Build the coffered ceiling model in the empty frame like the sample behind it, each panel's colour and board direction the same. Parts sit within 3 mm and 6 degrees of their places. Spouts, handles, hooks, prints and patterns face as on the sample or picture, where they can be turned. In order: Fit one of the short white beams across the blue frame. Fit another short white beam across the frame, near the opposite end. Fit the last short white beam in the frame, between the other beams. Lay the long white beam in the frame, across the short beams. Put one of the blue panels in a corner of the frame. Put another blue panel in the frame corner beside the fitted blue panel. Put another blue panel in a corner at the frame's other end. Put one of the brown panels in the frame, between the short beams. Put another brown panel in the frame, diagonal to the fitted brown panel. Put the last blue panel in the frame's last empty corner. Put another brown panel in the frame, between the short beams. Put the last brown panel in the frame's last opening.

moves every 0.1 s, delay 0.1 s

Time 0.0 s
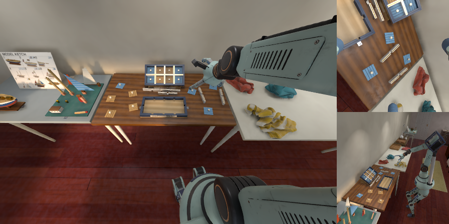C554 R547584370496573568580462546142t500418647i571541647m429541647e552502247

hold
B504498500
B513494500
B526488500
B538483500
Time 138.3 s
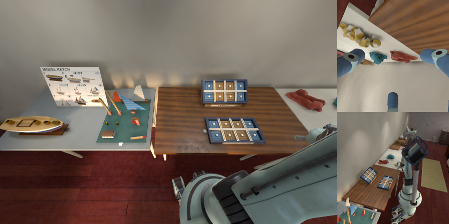C554 R670616306568566532466489593088t500448647i545526647m455526647e574507274

hold
hold
hold
hold
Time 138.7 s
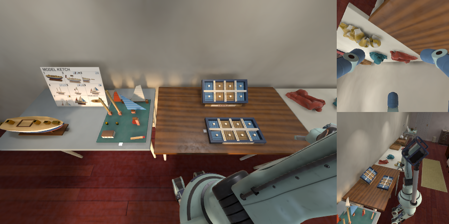C554 R670616306568566532466489593088t500448647i545526647m455526647e574507274

done
